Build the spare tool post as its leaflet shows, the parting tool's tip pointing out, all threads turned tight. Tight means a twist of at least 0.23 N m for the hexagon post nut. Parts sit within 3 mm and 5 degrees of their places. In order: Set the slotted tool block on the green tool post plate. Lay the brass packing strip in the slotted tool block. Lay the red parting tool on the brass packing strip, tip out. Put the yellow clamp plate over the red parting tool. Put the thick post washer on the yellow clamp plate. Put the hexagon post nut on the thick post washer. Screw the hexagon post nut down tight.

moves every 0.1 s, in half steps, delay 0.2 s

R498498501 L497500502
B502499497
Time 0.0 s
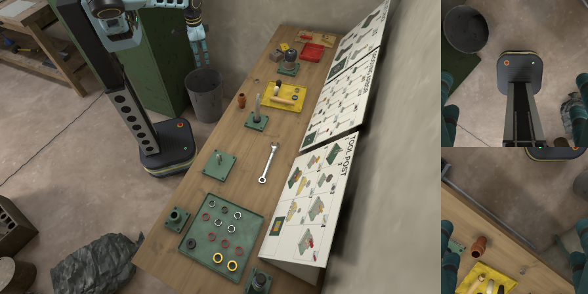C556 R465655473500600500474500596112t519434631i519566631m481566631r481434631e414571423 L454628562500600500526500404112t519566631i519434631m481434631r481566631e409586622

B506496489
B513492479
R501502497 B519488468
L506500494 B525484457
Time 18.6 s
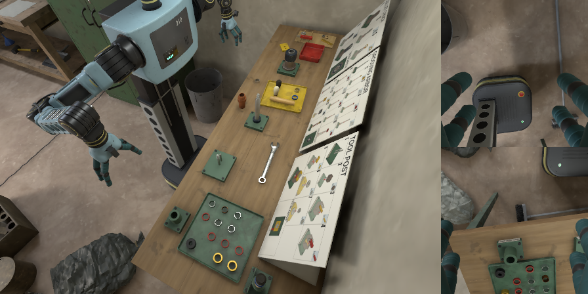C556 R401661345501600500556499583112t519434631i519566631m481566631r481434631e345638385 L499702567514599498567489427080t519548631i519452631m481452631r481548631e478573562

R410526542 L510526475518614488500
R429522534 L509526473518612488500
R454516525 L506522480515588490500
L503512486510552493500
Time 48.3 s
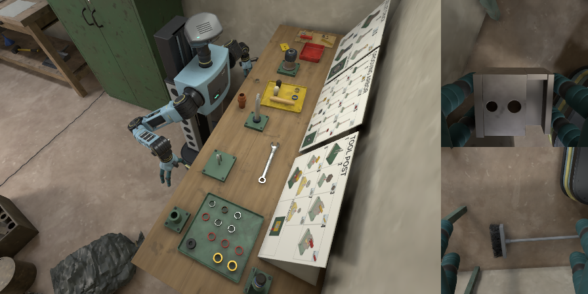C556 R422751386500600500549500587112t519434631i519566631m481566631r481434631e378728438 L528793605521598499495500400059t519538631i519462631m481462631r481538631e448742571

R502444499e500444500 L502436499e498442501
R502446499e500444500 L502438499e498442501
R501444497e500444500 L500438500e497442499
R499444498e500444500 L499438498e497442499
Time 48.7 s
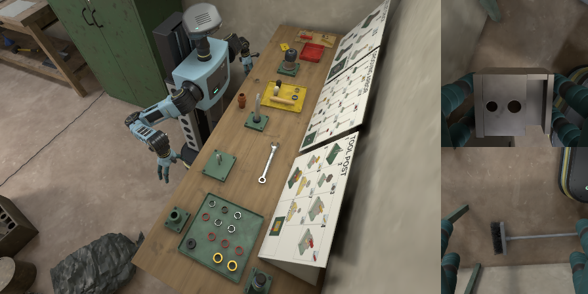C556 R422742386500600500549500587112t519434631i519566631m481566631r481434631e378719438 L528783605521598499495500400059t519538631i519462631m481462631r481538631e448733571

R499446498e500444500 L499438498e497442499
R500448500e501446502 L499440498e497444499
R502448499e500446500 L500440500e500444500
R502444499e500444500 L500438500e498442501
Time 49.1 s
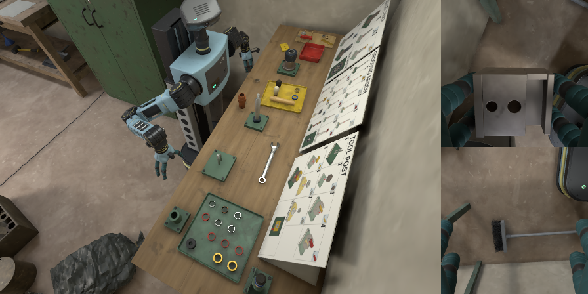C556 R422731386500600500549500587112t519434631i519566631m481566631r481434631e378710438 L528773605521598499495500400059t519538631i519462631m481462631r481538631e448724571

R502444499e500444500 L502438499e498442501
R501442497e500442500 L502436499e498442501
R501444497e500442500 L501438497e499442498
R501442497e500442500 L499436498e499440498
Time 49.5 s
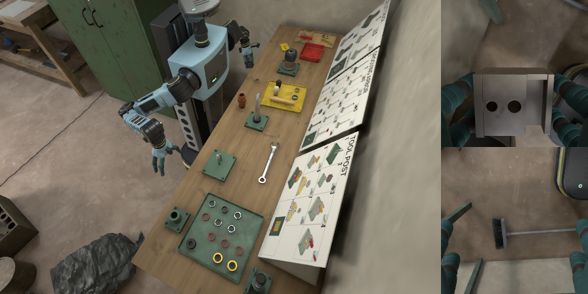C556 R422722386500600500550500587112t519434631i519566631m481566631r481434631e378701438 L528764605521598499495500400059t519538631i519462631m481462631r481538631e448715571

R500442500e500440500 L499434498e497440499
R500446500e499444503 L500438500e498442501
R500446500e500444500 L502438499e498442501
R501446497e500444500 L502438499e498442501
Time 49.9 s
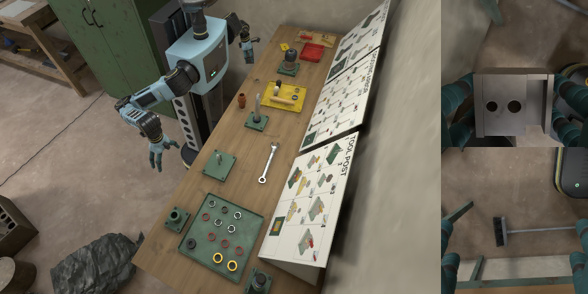C556 R422714386500600500550500587112t519434631i519566631m481566631r481434631e378692438 L528756605521598499495500400059t519538631i519462631m481462631r481538631e448706571

R501442497e499442498 L501434497e498440501
R501444497e500444500 L499436498e497442499
R502446499e500444500 L499440498e499442498
R502444499e500444500 L500438500e500442500
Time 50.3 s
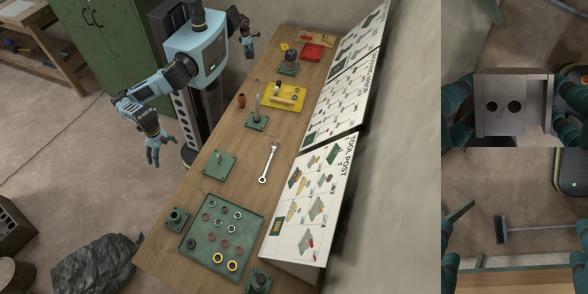C556 R422704386500600500549500587112t519434631i519566631m481566631r481434631e378682438 L528746605521598499495500400059t519538631i519462631m481462631r481538631e448696571

R502442499e500442500 L502436499e498440501
R501442497e500442500 L502434499e498440501
R501442497e500442500 L501436497e498440501
R501444497e500442500 L499438498e497442499
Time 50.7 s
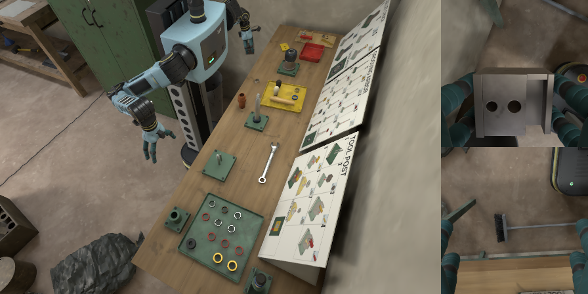C556 R422696386500600500550500587112t519434631i519566631m481566631r481434631e378673438 L528738605521598499495500400059t519538631i519462631m481462631r481538631e448687571

R501448497e499444503 L499440498e499444498
R502452499e501444504 L500446500e499444498
R500460500e500450507 L502452499e501450497
R502468499e499460506 L502462499e499460498
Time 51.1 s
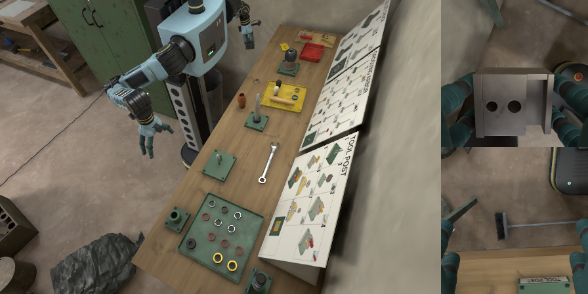C556 R422686386500600500550500587112t519434631i519566631m481566631r481434631e378664438 L528728605521598499495500400059t519538631i519462631m481462631r481538631e448678571

R502478499e499472503 L499470498e501474497
R501486497 L499480498e499484498
Le499492498
hold
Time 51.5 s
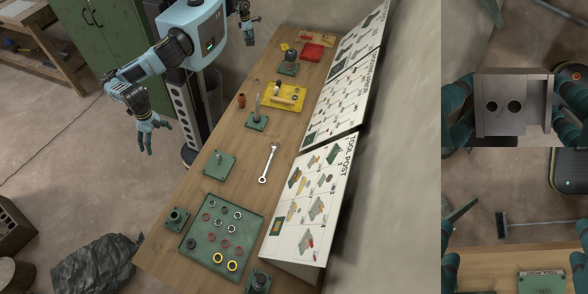C556 R422683386500600500549500587112t519434631i519566631m481566631r481434631e378658439 L528725605521598499495500400059t519538631i519462631m481462631r481538631e449673570

hold
hold
B500498500
B499492500
B497484499
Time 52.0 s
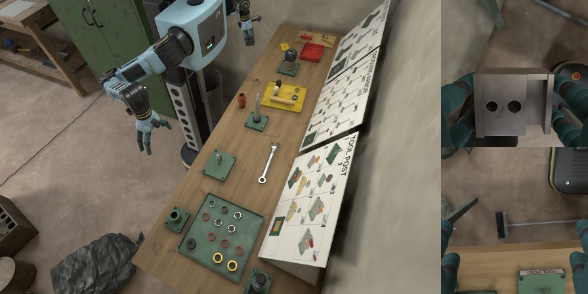C556 R422682386500600500550500587112t519434631i519566631m481566631r481434631e377658439 L528724604521598499495500400059t519538631i519462631m481462631r481538631e449673570

B496476499
B495468499
B494461499
B492455498
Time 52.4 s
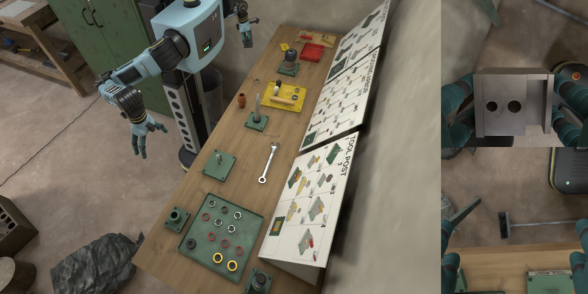C556 R415682378500600500550500587112t519434631i519566631m481566631r481434631e371658431 L522725597521598498494500400059t519538631i519462631m481462631r481538631e442673562

B491450498
B491445498
B490441497
B490437497
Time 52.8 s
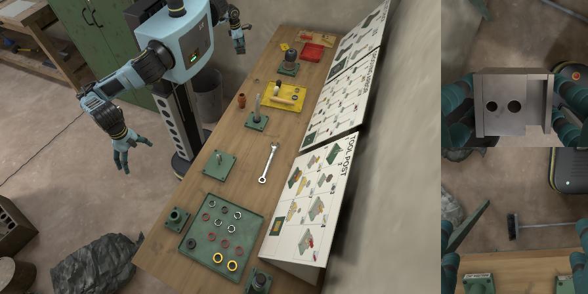C556 R401682362500600500550500586112t519434631i519566631m481566631r481434631e357658415 L509725580521598498494500400059t519538631i519462631m481462631r481538631e429673546

B489435498
B489434498
B489434497
B489434497
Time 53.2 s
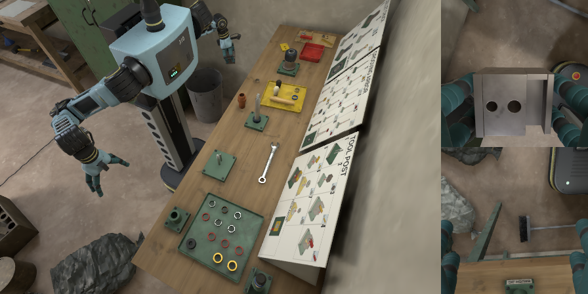C556 R379682337500600500551500586112t519434631i519566631m481566631r481434631e338658394 L489724554521598498493500400059t519538631i519462631m481462631r481538631e411673524

B490436497
B490439498
B491443498
B491448498
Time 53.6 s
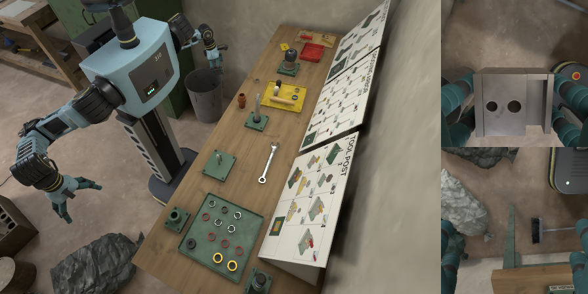C556 R360682316500600500552500586112t519434631i519566631m481566631r481434631e319658373 L471724532521598498492500400059t519538631i519462631m481462631r481538631e394673502

B492453498
B493459498
B495465499
B496473499
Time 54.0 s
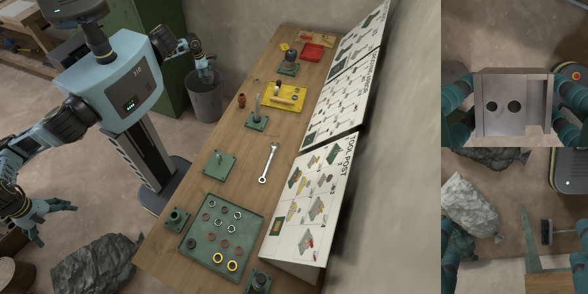C556 R347682302500600500552500585112t519434631i519566631m481566631r481434631e305658357 L460724518521598498492500400059t519538631i519462631m481462631r481538631e380673486

B497481499
B498489499
hold
hold
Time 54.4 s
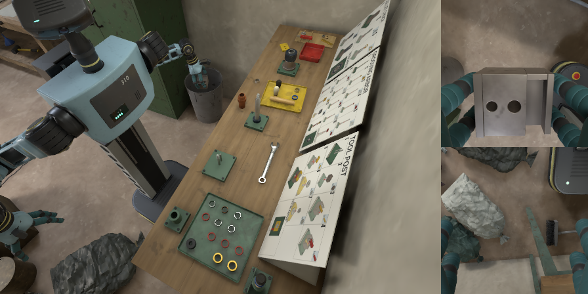C556 R341682295500600500552500585112t519434631i519566631m481566631r481434631e299658350 L454724510521598498491500400059t519538631i519462631m481462631r481538631e375673479

hold
hold
hold
hold
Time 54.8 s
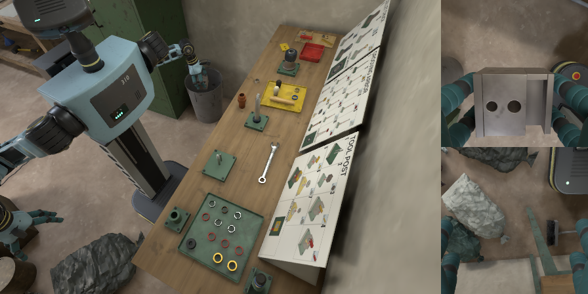C556 R342682296500600500552500585112t519434631i519566631m481566631r481434631e299658350 L455724511521598498491500400059t519538631i519462631m481462631r481538631e375673479

Le505510492
Le511524481
Le518536469
L502480496
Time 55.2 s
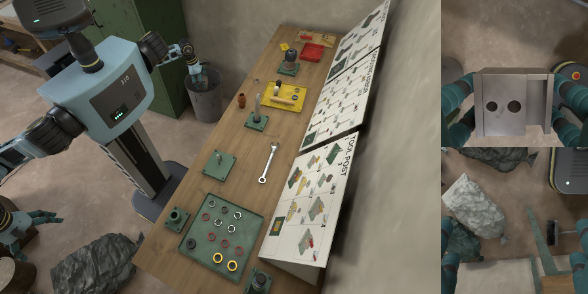C556 R342682296500600500552500585112t519434631i519566631m481566631r481434631e299658350 L455724511521598498491500400059t519538631i519462631m481462631r481538631e375674478

L507462496500502500500
L514434493500504500500e513504520
L522412493500506500500
L533396485500506500500
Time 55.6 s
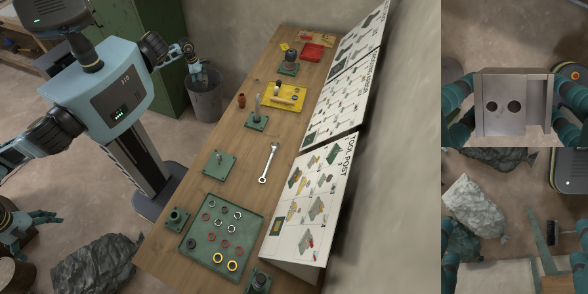C556 R342682295500600500552500585112t519434631i519566631m481566631r481434631e299658350 L456718510521598498490500400059t519538631i519462631m481462631r481538631e377677477

L543386479501506502500
L559386469501508502500e562504584
L572394460500508500500e589518581
L583410451500508500500e606518581
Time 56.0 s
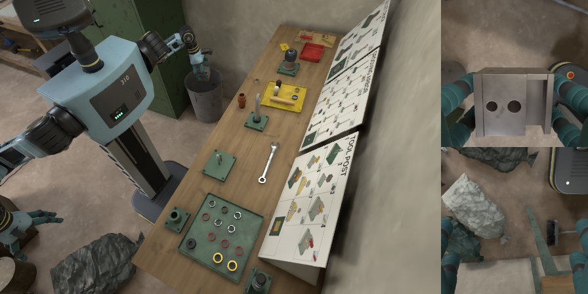C556 R342682296500600500552500585112t519434631i519566631m481566631r481434631e299658350 L462703508520598497487500401059t519538631i519462631m481462631r481538631e383677487

L593424444500508500500e618514578
L600442437500508500500
L605456434500508500500
L603466428502508499500
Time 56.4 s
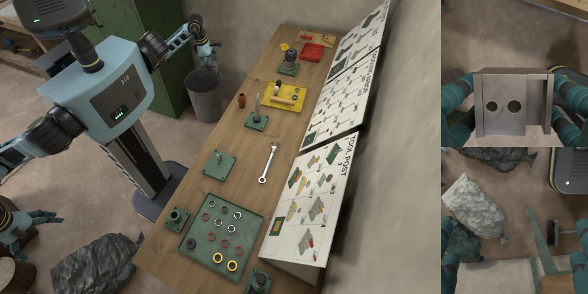C556 R342682296500600500552500585112t519434631i519566631m481566631r481434631e299658350 L476691499520598496483500402059t519538631i519462631m481462631r481538631e402679500

L599474421
L590476410501506497500
L580478400499508498500
L566480390499508498500
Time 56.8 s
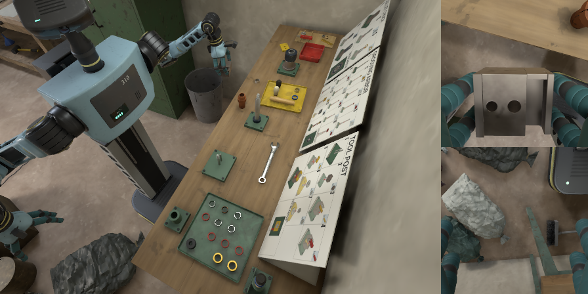C556 R342682296500600500552500585112t519434631i519566631m481566631r481434631e299658350 L494687485519598496479500402059t519538631i519462631m481462631r481538631e421676508

L553482384499508498500
L537484378499508498500e601468501
L522486373499508498500
L508488370499508498500
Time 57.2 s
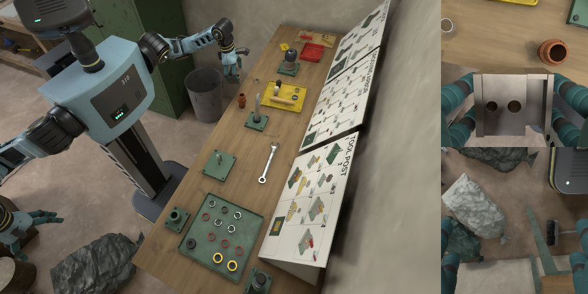C556 R342682295500600500552500585112t519434631i519566631m481566631r481434631e299658350 L503686466519598496474501403059t519538631i519462631m481462631r481538631e439670510

L496490369499508498500
L486492368496508498500
L478494368496508498500e597406487
L473496379496508501500e592408476
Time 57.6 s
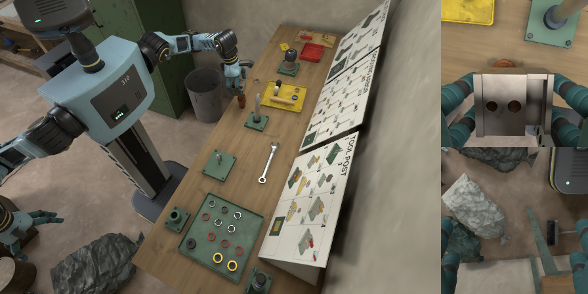C556 R342682295500600500552500585112t519434631i519566631m481566631r481434631e299658350 L504685448519598496471501404059t519538631i519462631m481462631r481538631e455660509

L470496393e579468453
L469496398496504501500e567530427
L464496390497506499500e566570400
L457496380497510499500
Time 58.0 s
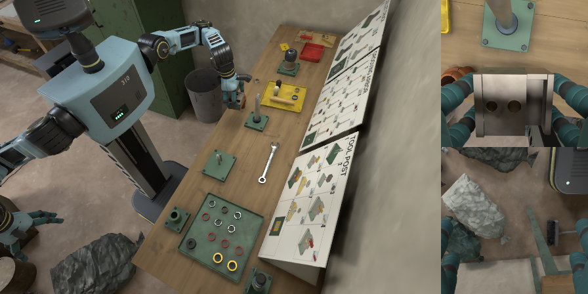C556 R342682295500600500552500585112t519434631i519566631m481566631r481434631e299658350 L500686429519598495468501405059t519538631i519462631m481462631r481538631e469653503

L451496377499510498500
L443496377499510498500
L438498383499508498500e538538375
L433500386497508499500e533518383
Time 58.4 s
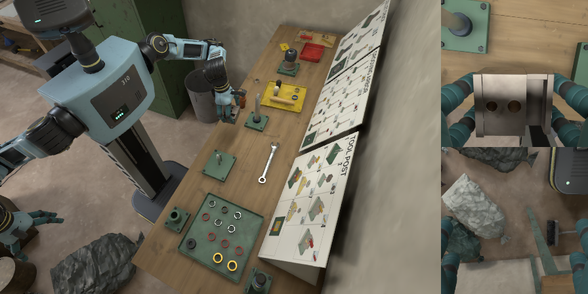C556 R342682295500600500552500585112t519434631i519566631m481566631r481434631e299658350 L492687408519598494463501407059t519538631i519462631m481462631r481538631e478665483

L431502390497508499500e529504388
L430502393498508501500e524496391
L434502400498508501500e517494394
L441500410498506501500e510492405
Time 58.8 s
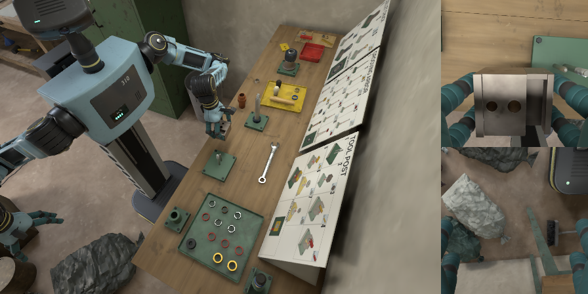C556 R342682295500600500552500585112t519434631i519566631m481566631r481434631e299658351 L482688392519598493460501408059t519538631i519462631m481462631r481538631e483667464

L449498426497506499500e508486425
L461498444t500478497r500463488e509480444
L475496469e508484468
L487494487498502501500i500537488m500537489r500462487e505490485
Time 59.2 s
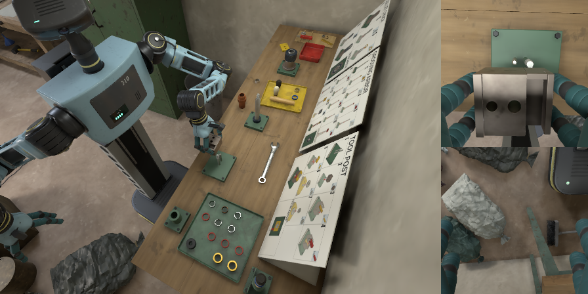C556 R342682295500600500552500585112t519434631i519566631m481566631r481434631e299658351 L473689377519598492457501410060t519538631i519462631m481462631r481538631e484665450

Lt500477496i500538488m500538489r500461487e502496496
hold
hold
hold
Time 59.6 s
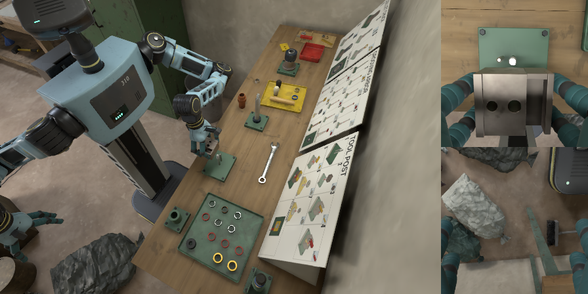C556 R342682295500600500552500585112t519434631i519566631m481566631r481434631e299658351 L472689376518598492456500410059t518538631i519462631m481462631r481538631e485664448

hold
hold
L496492505
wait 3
L512494500e510482505
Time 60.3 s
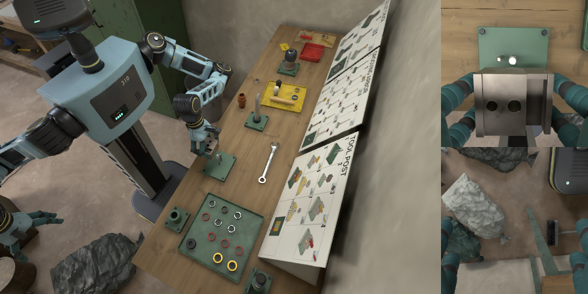C556 R342682295500600500552500585112t519434631i519566631m481566631r481434631e299658351 L472689376518598491456500410059t518538631i519462631m481462631r481538631e485664448

L523496495e515472509
L532496491e517468508
L532496491e515472509
L528496491e513474506
L523498495e512476507
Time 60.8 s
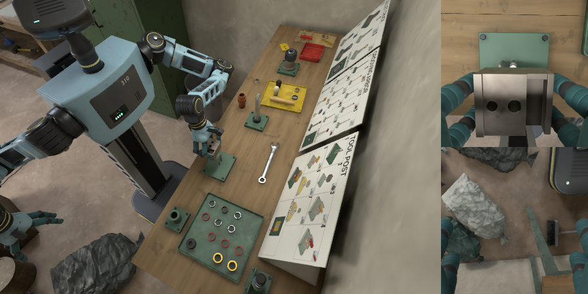C556 R342682295500600500552500585112t519434631i519566631m481566631r481434631e299658351 L476690375518598492456500410059t518538631i519462631m481462631r481538631e487660449

L513502498499502498500e510478508
L509504499e507482507
L503506501e507484507
L499506503e506486506
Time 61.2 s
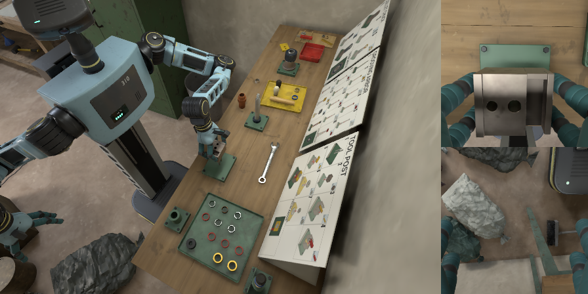C556 R342682295500600500552500585112t519434631i519566631m481566631r481434631e299658351 L480691373518598491456500410059t518538631i519462631m481462631r481538631e489657450

L498508504e503492505
L498510504e501498504
L498512504e501500504
L498514504
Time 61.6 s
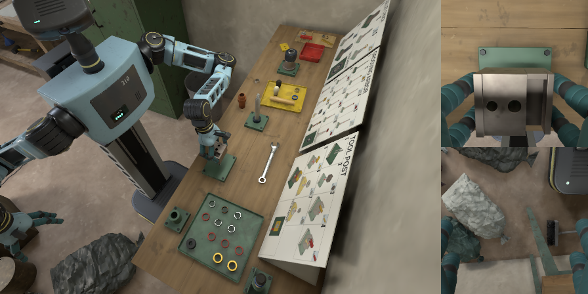C556 R342682295500600500552500585112t519434631i519566631m481566631r481434631e299658351 L480694373519598491456500410059t518538631i519462631m481462631r481538631e489655451

L498512504
L498510504
L498508504
L498510504
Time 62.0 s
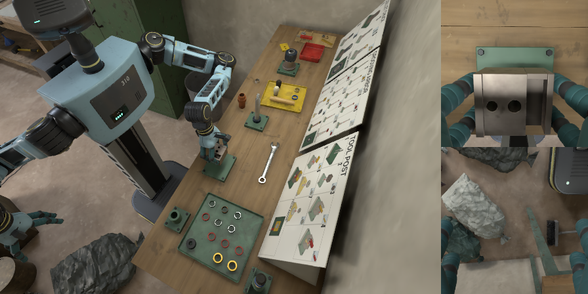C556 R342682295500600500552500585112t519434631i519566631m481566631r481434631e299658351 L480697373518598491456500410059t518538631i519462631m481462631r481538631e489656451

L498514504
L498518504
L498524504
L498528504
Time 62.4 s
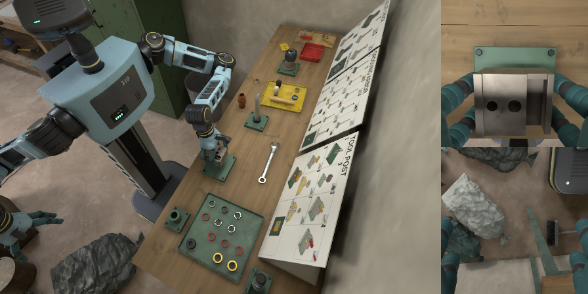C556 R342682295500600500552500585112t519434631i519566631m481566631r481434631e299658351 L480700373518598491455500410059t518538631i519462631m481462631r481538631e488657452

L498530504
L498532504
L498528504
L498522504
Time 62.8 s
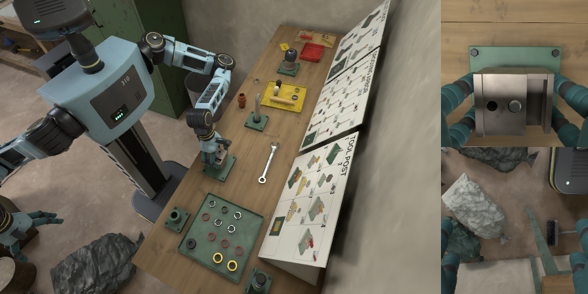C556 R342682295500600500552500585112t519434631i519566631m481566631r481434631e299658351 L480705373518598491455500410059t518538631i519462631m481462631r481538631e488659452

L498516504
L498510504
L498506504
hold
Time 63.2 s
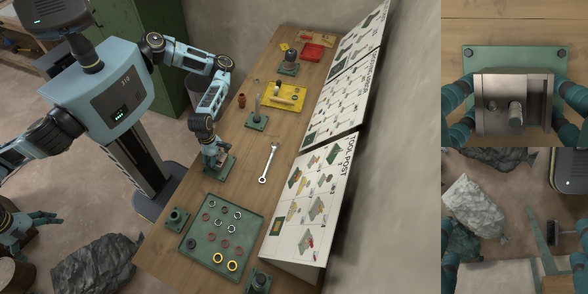C556 R342682295500600500552500585112t519434631i519566631m481566631r481434631e299658351 L480710373518598491455500410059t518538631i519462631m481462631r481538631e487661453

L498498504
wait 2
L498502504t500484498i500532493m500536491r500464489
Lt500491502i500521499m500521499r500481499
Lt500510503i500497504m500500503r500503504
Lt500523501i500477501m500482502r500520502
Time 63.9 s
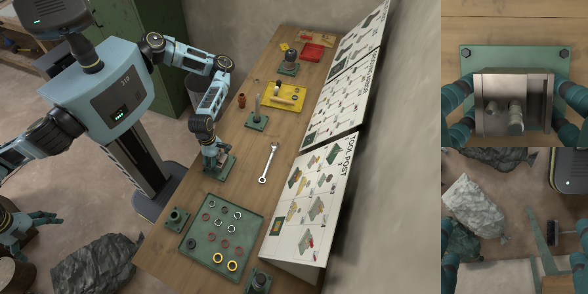C556 R342682295500600500552500585112t519434631i519566631m481566631r481434631e299658351 L480711373519598491455500410060t518538631i519462631m481462631r481538631e487661453

Lt500523499m500475500r500526499
Li500481498
Lt500509498i500487497m500485497r500513497
L499498503
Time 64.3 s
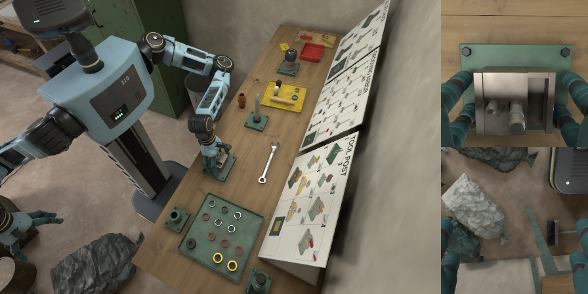C556 R342682295500600500552500585112t519434631i519566631m481566631r481434631e299658350 L480711373519598491456500410100t518560633i519444633m481445634r481557633e487661453

hold
L499488503t500489500i500511500m500510500r500489500
L499470503t500488500i500512500m500511500r500488500
L501444504501502502500t500490499i500511499m500511499r500489499
